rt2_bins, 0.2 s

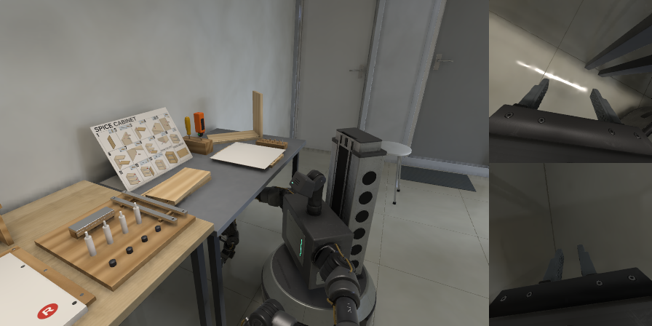R 457 -288 103, 32 -9 -94, -55 -83 -11, 28. L 499 381 323, 38 -18 -91, -42 -91 0, 80. Base. Camera 533 908 1279, -17 -90 -40, -98 20 -3

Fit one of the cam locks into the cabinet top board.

0 116 92 123 131 135 101 191 128 128 128 128 128 128 70 128 128 128
